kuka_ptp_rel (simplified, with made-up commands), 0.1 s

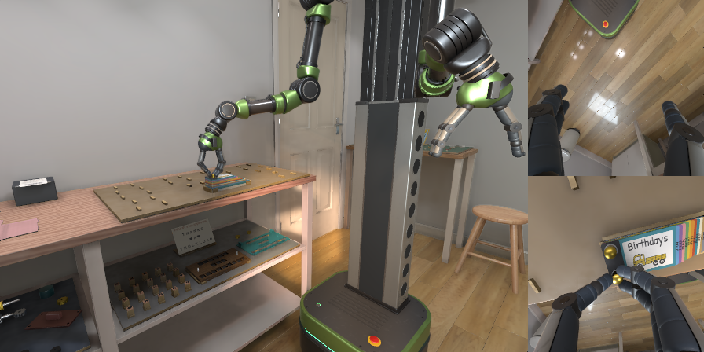R joints 19 4 80 10 -44 165, 527 -355 87, 0 1 -100, -99 15 0, 5, tips 0 -12 145, 12 10 146, -12 10 146. L joints 22 -12 116 -42 -110 -89, 321 391 213, 0 0 -100, -58 82 0, 126, tips 0 75 145, 12 -74 147, -12 -74 147. Torso joints 839. Base. Camera 1017 530 295, -63 -75 -22, -76 65 -3

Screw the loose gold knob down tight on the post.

R: GRIP(0.0)
R: SET_thumb({thumb_x 0.0, thumb_y -2.4, thumb_z 1.4})
R: SET_index({index_x 0.0, index_y 1.6, index_z 0.8})
R: SET_middle({middle_x 0.0, middle_y 2.3, middle_z 1.0})
